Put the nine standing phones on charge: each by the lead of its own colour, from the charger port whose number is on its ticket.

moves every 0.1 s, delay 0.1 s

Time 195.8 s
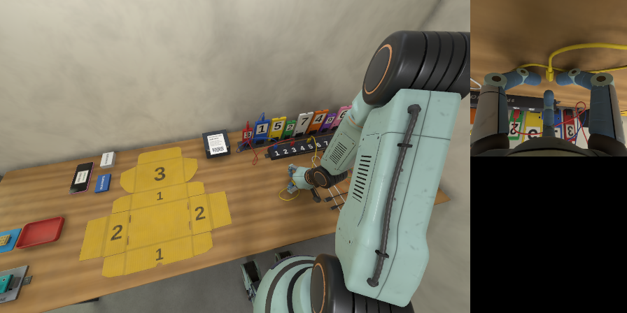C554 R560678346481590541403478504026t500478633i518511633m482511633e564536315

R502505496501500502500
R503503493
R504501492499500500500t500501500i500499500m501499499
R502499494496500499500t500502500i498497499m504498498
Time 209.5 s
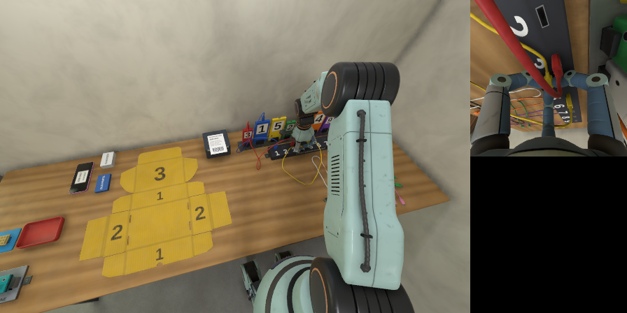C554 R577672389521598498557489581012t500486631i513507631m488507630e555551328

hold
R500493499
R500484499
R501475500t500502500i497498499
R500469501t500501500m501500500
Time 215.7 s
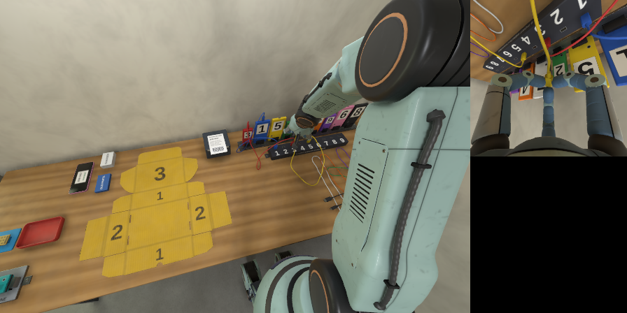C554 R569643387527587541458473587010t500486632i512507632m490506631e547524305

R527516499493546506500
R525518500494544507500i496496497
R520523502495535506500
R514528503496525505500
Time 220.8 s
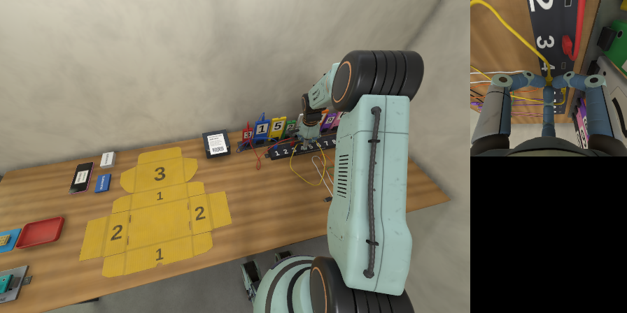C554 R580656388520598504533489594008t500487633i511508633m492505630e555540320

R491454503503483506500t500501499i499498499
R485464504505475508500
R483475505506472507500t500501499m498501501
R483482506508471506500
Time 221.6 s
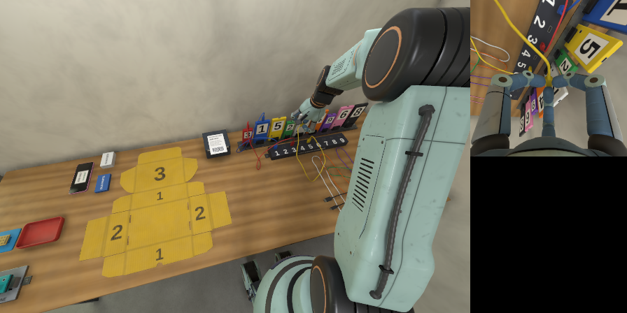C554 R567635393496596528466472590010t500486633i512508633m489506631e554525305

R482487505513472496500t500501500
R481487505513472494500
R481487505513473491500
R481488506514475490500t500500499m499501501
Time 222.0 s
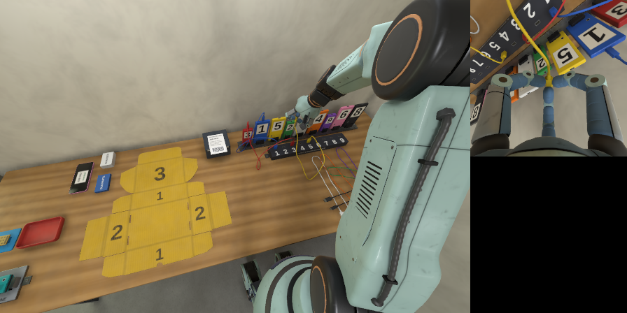C554 R558628396488589545428461557011t500486633i512508633m489506631e552521300

R481491507513476489500
R483496509512478488500
R485509512509483490500
R487522516506488493500t500502499i497498498m502499499
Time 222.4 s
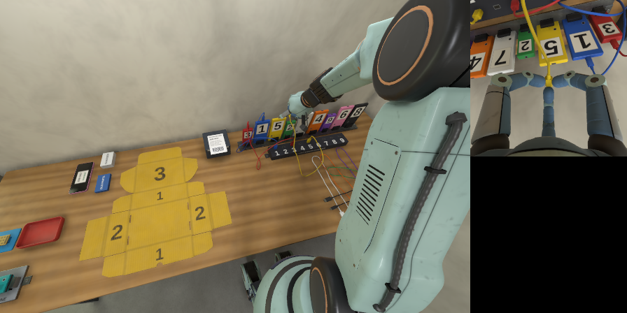C554 R550627400486582555409468525012t500485633i512508633m489507632e550521300

R491527517504494496500t500503499
R495526514502498498500
R498516507t500502499i498498499
hold
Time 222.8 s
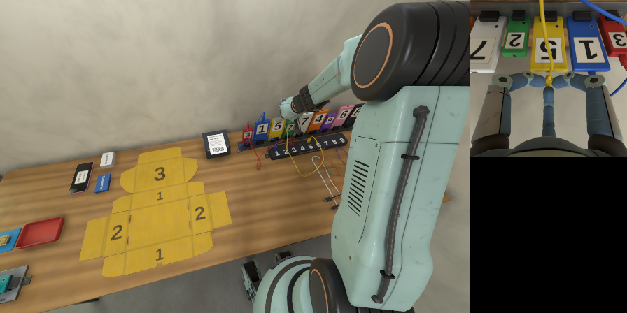C554 R548637406486581557406471519009t500486633i511508632m490506631e549527308

R500500500i499498499
Rt500501499m499500501
Ri500498499
R500500500499500500500i500498500m499501501
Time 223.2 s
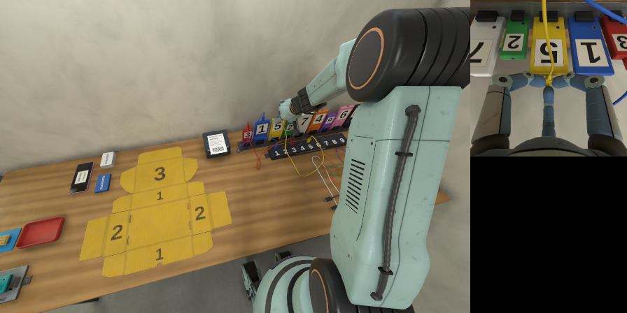C554 R548637406486581557406470519010t500486633i511508632m490506631e549527308

R499501500496499501500
R499502500493499501500
R501503500491500498500
R501504500491500496500
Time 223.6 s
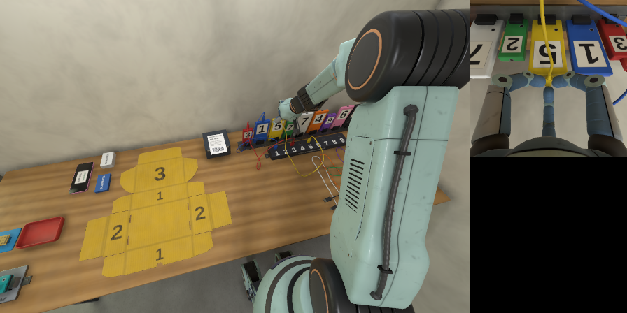C554 R547638406485585551406471520010t500486633i511508633m490506631e549528310

R500505500493500497500
R500505500496501498500m499500501
R500505500t500501500
R500506499499500499500i500499499
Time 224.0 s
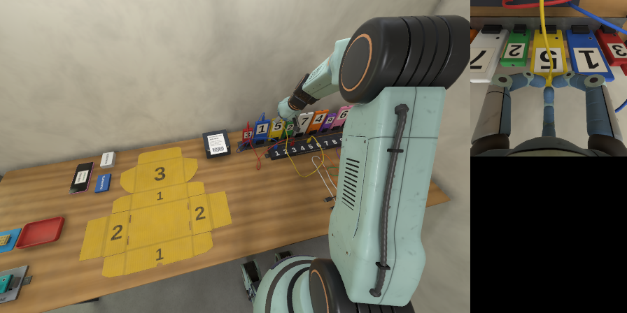C554 R548640406489589544405477523010t500486632i511508633m489507631e549530312

R500506500i500499500m500499500
R500507500t500499500i501500500m499501501
Rt500496500i503501500m497502501
hold
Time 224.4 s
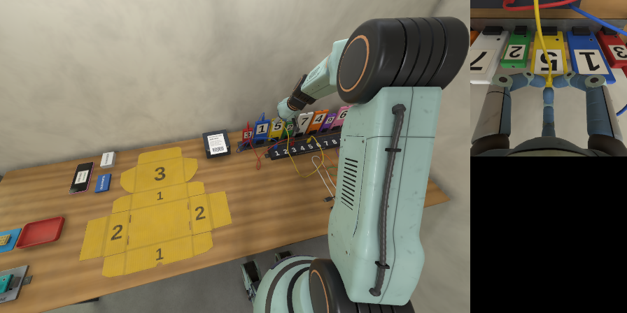C554 R548640406489589544405478523012t500486633i512509633m489506630e549530312

Rm498502502
hold
R500504500500500499500m498502504
R500504499502502495500
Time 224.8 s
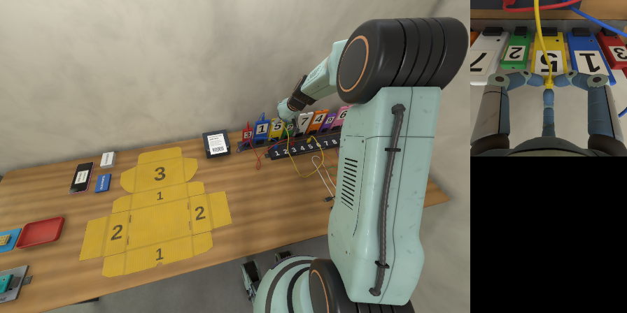C554 R548641406490589544405478523016t500483633i514509633m487507628e548530312

R500505499505503490500m498502505
R499505500506502490500
R499505500507502492500m498501506
R500506501508501495500m497502506
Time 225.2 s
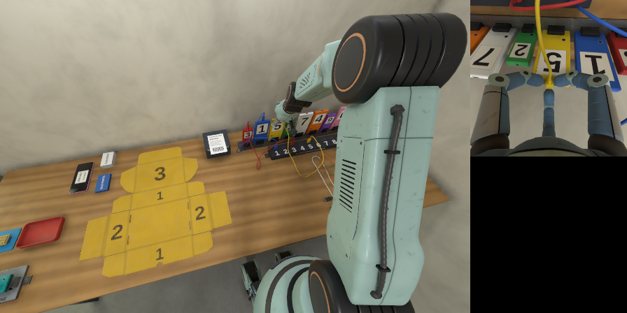C554 R548641406503585552404488525017t500482633i514510633m487508629e545529311

R499506500509499500500
R500506500509499503500m497503507
R502506501507498504500
R503506502504498506500
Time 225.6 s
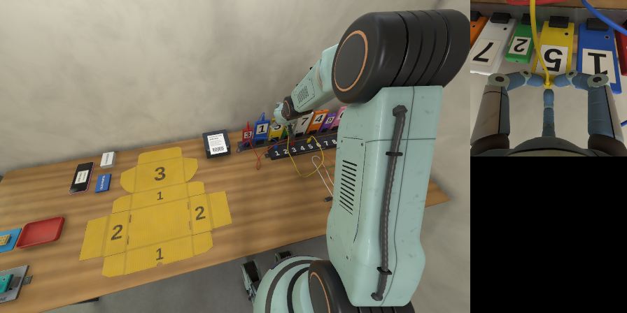C554 R548641406500577563404483521020t500482633i514510633m484510633e545528310

R502506501502497508500m500500503
R502503501502496511500m502499500
R501503500503496512500t500501500i499499499m504496498
R500504500507498509500t500503499i496497498m507494495
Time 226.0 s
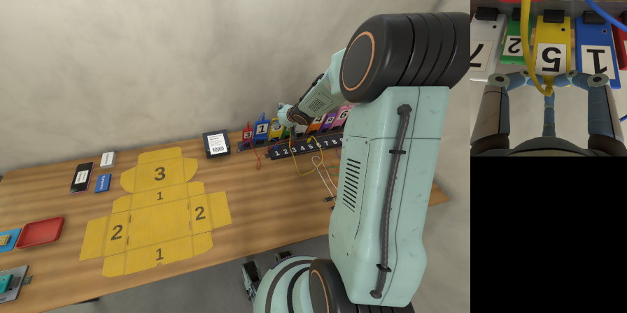C554 R547642406484573567407466514019t500483633i514509632m484511635e550529311

R500503501509499505500t500504498i495497497m508494494
R501502501506500502500
R500501501
R500500501
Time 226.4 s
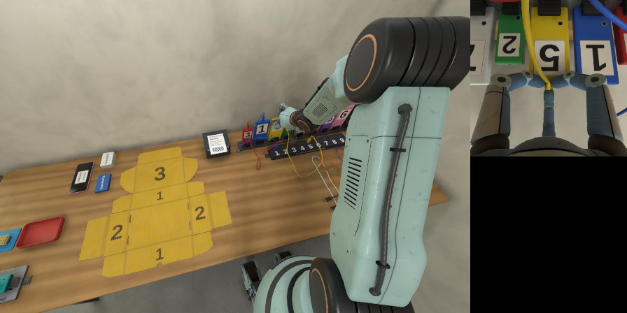C554 R547642406482567572408463512013t500486631i512506631m486508632e551530312

Ri497499498m506496497
R500499500t500502499i497498498
Ri496498498m507496496
R500499501t500503499i495498498m506496496
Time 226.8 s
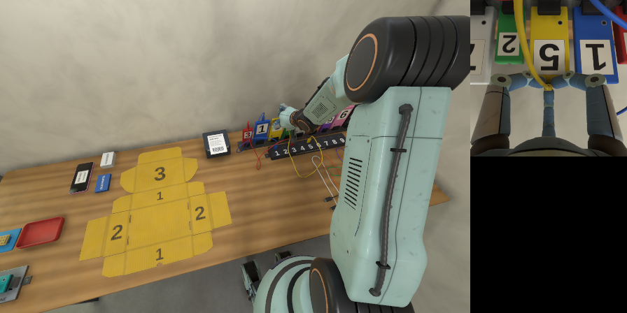C554 R547641406482567572408463512010t500486630i511506630m488507631e551530311

Ri496499499m505497498
R500500500t500502500i497499499
Rm504498498
hold
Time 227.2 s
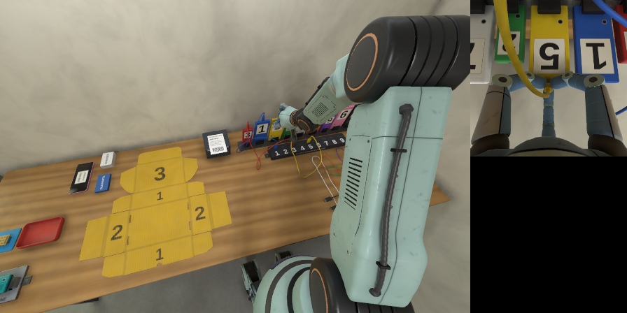C554 R547641406482567572408463512008t500487631i510505630m489506632e551529311

hold
R500495500500501497500t500503498i494497497m508496495
R500489501498503493500t500505497i493496495m509495493
R498488502490505486500t500506497i491495495m511495493
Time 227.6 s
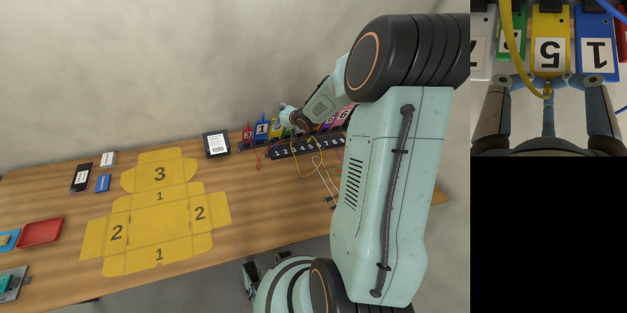C554 R548639406487569571406467514007t500488630i509505630m490506631e549528309

R498490503484506480500t500506497
R498491503481506481500t500506497
R498492503479506486500t500507496i490495493m512494490
R497494503477506492500t500508496i489494492m514493489
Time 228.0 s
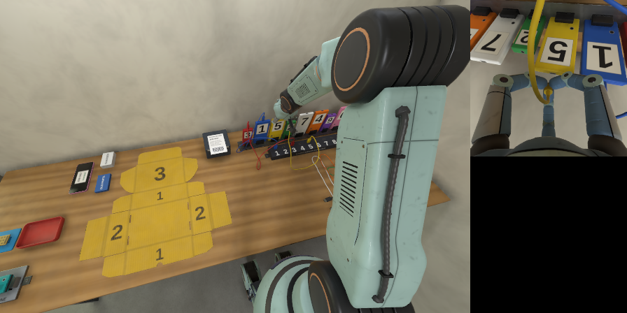C554 R548635407513587547404500528005t500489630i509505630m490506632e543527309

R499495504475505496500t500508495i488493491m515492488
R499495504473503502500t500506496i490494493m513494490
R500496503473502507500t500507496i489494492m514493489
R501496502476500510500t500508495i488493491m514493488
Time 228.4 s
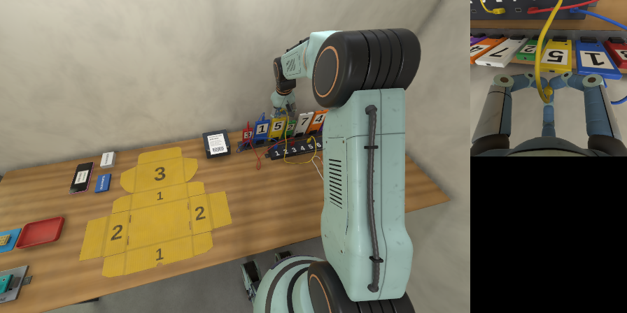C554 R547633408510599510405507530005t500489630i509505630m490506632e543539319

R501497502481498512500
R501498501490498508500
hold
Rt500506496i490494493m513494490
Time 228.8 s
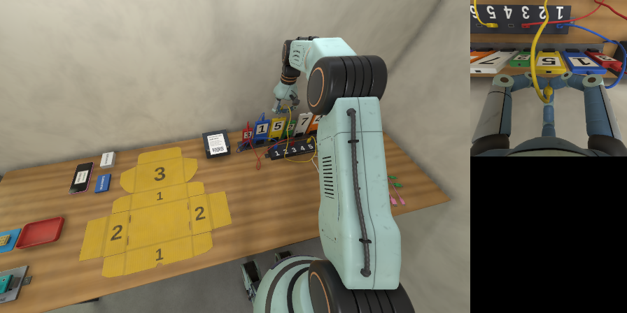C554 R547633408501600497404502527005t500489630i509505630m490506632e546548326

R500500500500500500500t500504497i493496495m511495492
hold
hold
hold
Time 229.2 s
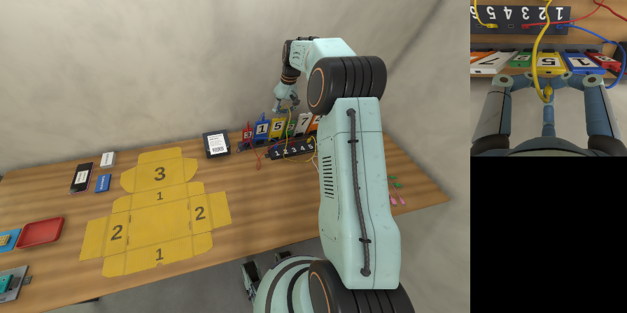C554 R547633408501600497404502527005t500489630i509505630m490506632e546548326

R500508497495501499500
R501515494490501498500
R501516496490501498500
R501511499494501498500
